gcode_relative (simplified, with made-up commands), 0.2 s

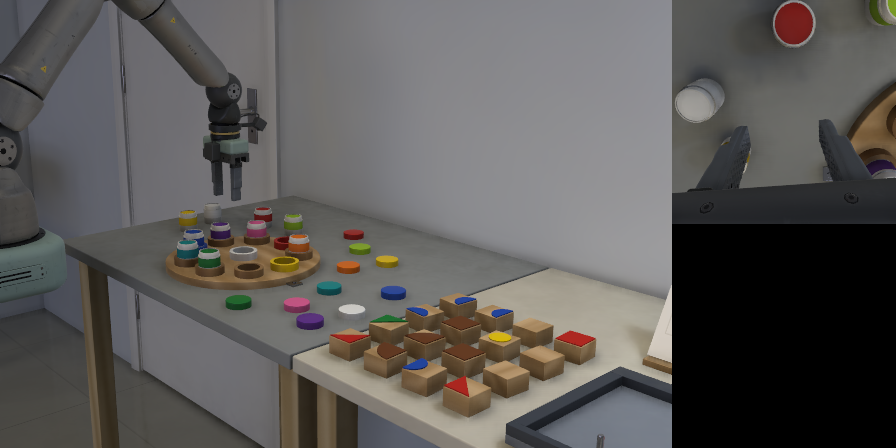R 561 47 90, 0 0 -100, 0 -100 0, 58. Camera -478 -1511 522, 63 73 -26, 75 -66 0

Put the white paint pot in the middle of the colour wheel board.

G91 G1 X8.2 Y42.3 Z-1.9
